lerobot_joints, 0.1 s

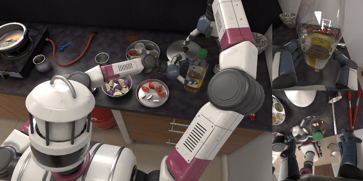R joints 157 28 39 54 -45 -97 112, 682 -350 302, 0 0 -100, -20 -98 0, 126, tips 0 -75 145, 23 74 147, 0 73 147, -23 70 147. L joints 108 -15 76 43 -16 -26 18, 683 -340 115, 12 -93 -34, -99 -12 0, 73, tips 0 46 145, 23 -42 147, 0 -45 147, -23 -44 146. Torso joints 106. Camera 111 -227 878, 49 16 -85, 19 -98 -8
{"right_j1.pos": 156.8, "right_j2.pos": 27.7, "right_j3.pos": 39.3, "right_j4.pos": 53.7, "right_j5.pos": -44.8, "right_j6.pos": -97.0, "right_j7.pos": 111.9, "right_grip.pos": 100, "right_thumb_x.pos": 0.0, "right_thumb_y.pos": -75.4, "right_thumb_z.pos": 145.4, "right_index_x.pos": 23.0, "right_index_y.pos": 73.5, "right_index_z.pos": 146.8, "right_middle_x.pos": 0.0, "right_middle_y.pos": 72.8, "right_middle_z.pos": 146.9, "right_ring_x.pos": -23.0, "right_ring_y.pos": 70.3, "right_ring_z.pos": 147.4, "left_j1.pos": 108.5, "left_j2.pos": -14.7, "left_j3.pos": 76.3, "left_j4.pos": 43.3, "left_j5.pos": -15.7, "left_j6.pos": -26.3, "left_j7.pos": 17.7, "left_grip.pos": 58, "left_thumb_x.pos": 0.0, "left_thumb_y.pos": 46.3, "left_thumb_z.pos": 144.7, "left_index_x.pos": 23.0, "left_index_y.pos": -42.3, "left_index_z.pos": 146.6, "left_middle_x.pos": 0.0, "left_middle_y.pos": -44.6, "left_middle_z.pos": 146.6, "left_ring_x.pos": -23.0, "left_ring_y.pos": -43.7, "left_ring_z.pos": 146.4, "t1.pos": 106.0}

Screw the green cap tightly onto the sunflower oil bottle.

{"right_j1.pos": 156.8, "right_j2.pos": 27.7, "right_j3.pos": 39.3, "right_j4.pos": 53.5, "right_j5.pos": -44.8, "right_j6.pos": -97.2, "right_j7.pos": 111.7, "right_grip.pos": 100, "right_thumb_x.pos": 0.0, "right_thumb_y.pos": -75.6, "right_thumb_z.pos": 145.7, "right_index_x.pos": 23.0, "right_index_y.pos": 73.5, "right_index_z.pos": 147.0, "right_middle_x.pos": 0.0, "right_middle_y.pos": 74.3, "right_middle_z.pos": 147.0, "right_ring_x.pos": -23.0, "right_ring_y.pos": 74.0, "right_ring_z.pos": 147.2, "left_j1.pos": 108.4, "left_j2.pos": -14.7, "left_j3.pos": 76.4, "left_j4.pos": 43.5, "left_j5.pos": -15.7, "left_j6.pos": -26.2, "left_j7.pos": 17.6, "left_grip.pos": 46, "left_thumb_x.pos": 0.0, "left_thumb_y.pos": 23.3, "left_thumb_z.pos": 141.7, "left_index_x.pos": 23.0, "left_index_y.pos": -29.3, "left_index_z.pos": 145.6, "left_middle_x.pos": 0.0, "left_middle_y.pos": -31.6, "left_middle_z.pos": 145.6, "left_ring_x.pos": -23.0, "left_ring_y.pos": -29.7, "left_ring_z.pos": 145.4, "t1.pos": 106.0}
